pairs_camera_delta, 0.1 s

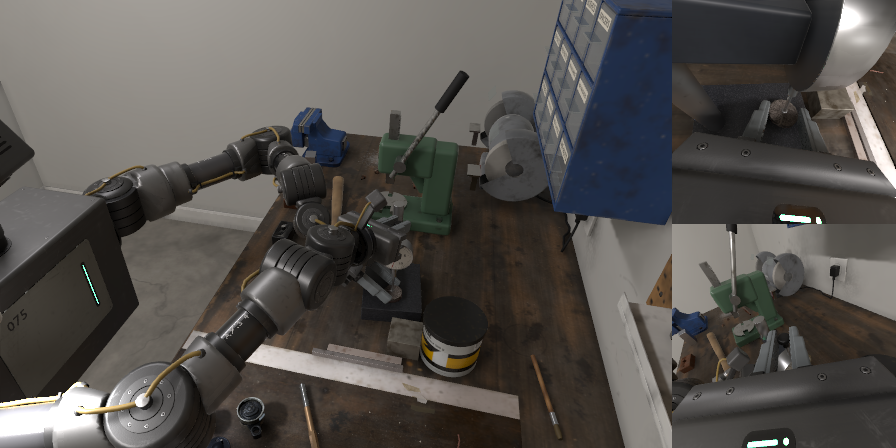R 114 1 871, 61 -22 76, 77 37 -51, 16. L 108 132 969, 75 66 3, -43 53 -73, 39. Camera 721, 0 -81 -58

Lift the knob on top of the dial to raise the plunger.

R: position x=-1 y=+3 z=+2 grip=+16 | L: position x=+0 y=+1 z=+1 rotation rx=+0.0 ry=-0.4 rz=-0.3 grip=+17
